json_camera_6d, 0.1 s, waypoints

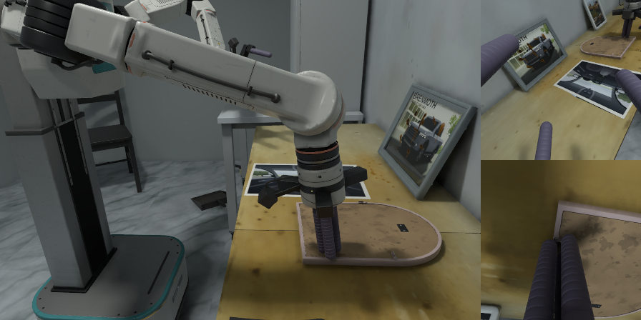R 150 148 557, 19 93 32, -75 -7 65, 8. L 63 -271 1055, 60 39 -69, -80 30 -53, 116. Camera 376, -5 -93 -36
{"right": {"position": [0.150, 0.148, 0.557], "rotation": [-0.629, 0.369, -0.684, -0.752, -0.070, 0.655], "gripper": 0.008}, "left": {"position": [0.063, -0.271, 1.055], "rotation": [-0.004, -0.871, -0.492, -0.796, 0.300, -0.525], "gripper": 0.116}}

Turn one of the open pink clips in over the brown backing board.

{"right": {"position": [0.072, 0.160, 0.568], "rotation": [-0.659, 0.357, -0.663, -0.731, -0.095, 0.676], "gripper": 0.000}, "left": {"position": [0.063, -0.271, 1.053], "rotation": [-0.005, -0.870, -0.493, -0.796, 0.302, -0.525], "gripper": 0.116}}
